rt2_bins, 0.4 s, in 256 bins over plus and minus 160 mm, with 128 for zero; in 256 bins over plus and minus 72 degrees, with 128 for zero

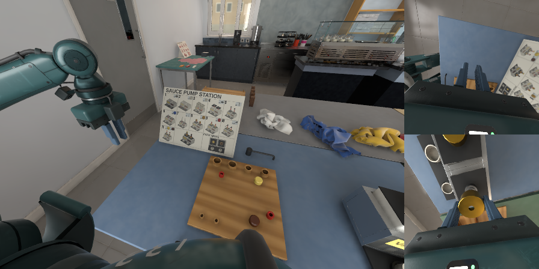R 422 -614 239, 0 1 -100, 100 -4 0, 52. L 327 352 260, 0 0 -100, 100 -4 0, 17. Base. Camera 111 26 518, 74 24 -63, 30 -95 0

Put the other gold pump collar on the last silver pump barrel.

0 128 128 113 128 128 128 159 128 128 128 128 128 128 215 128 128 128
